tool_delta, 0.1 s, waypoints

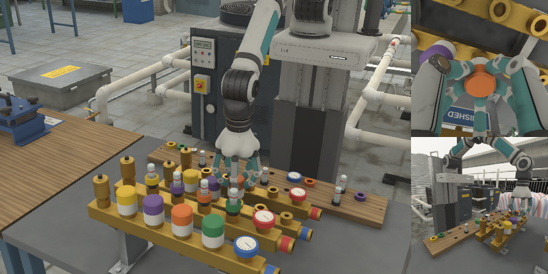R 77 565 865, 0 100 -1, 42 -1 -91, 35, tips 0 -25 146, 25 -8 146, 16 21 146, -14 21 146, -23 -7 146. Base. Camera 712, 0 45 89, 100 0 0

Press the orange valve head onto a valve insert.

R501500511500500500485t500527483i462512472m477469473r521470474l536511474 B500501500
